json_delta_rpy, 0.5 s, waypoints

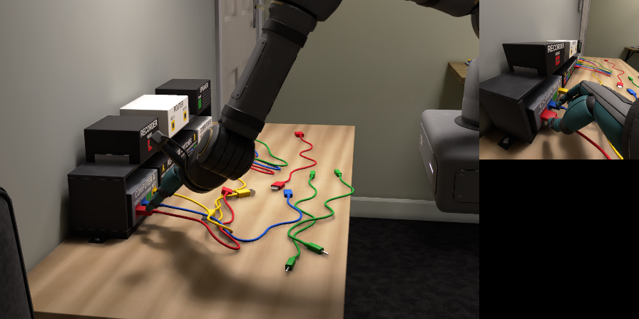R 595 54 813, 71 -4 -70, 0 -100 5, 14, tips 10 23 103, 12 61 106, 6 37 53. Base. Camera 283 1009 1165, 17 -95 -28, -98 -17 -1

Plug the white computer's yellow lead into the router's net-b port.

{"arm": {"position": {"x": -34.8, "y": -31.5, "z": 34.2}, "rotation": {"roll": 1.0, "pitch": -1.6, "yaw": 16.0}, "grip": 0.16, "thumb": {"thumb_x": 2.0, "thumb_y": -1.2, "thumb_z": 1.0}, "index": {"index_x": 1.1, "index_y": -3.9, "index_z": -1.0}, "middle": {"middle_x": 0.0, "middle_y": -1.0, "middle_z": 8.2}}}
